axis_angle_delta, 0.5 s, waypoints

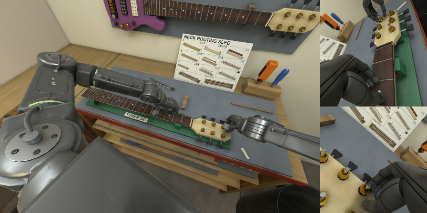R 535 -66 73, -1 7 -100, 97 24 0, 22, tips 12 22 104, 18 56 105, 3 57 105, -10 57 102, -23 58 92. L 447 197 82, 0 0 -100, -73 68 0, 19, tips 12 -23 105, 17 -55 106, 4 -55 105, -11 -56 102, -23 -58 92. Base. Head 33 52. Camera 114 41 615, 51 34 -79, 55 -84 0

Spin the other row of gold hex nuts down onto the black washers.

right position: -0.4 7.3 0.0; rotation: -0.45 0.48 -0.75 0.4; gripper: 2.0; thumb: 0.1 0.1 0.0; index: 0.0 -0.1 0.0; middle: 0.0 0.0 -0.1; ring: 0.0 0.0 0.0; little: 0.0 0.0 0.0
left position: 0.0 0.1 -0.9; rotation: -0.55 -0.73 0.41 0.2; gripper: 2.0; thumb: 0.1 0.0 -0.1; index: 0.1 -0.2 0.0; ring: 0.0 0.0 0.0; little: 0.0 0.0 0.0
base: 0.0 0.0 0.0
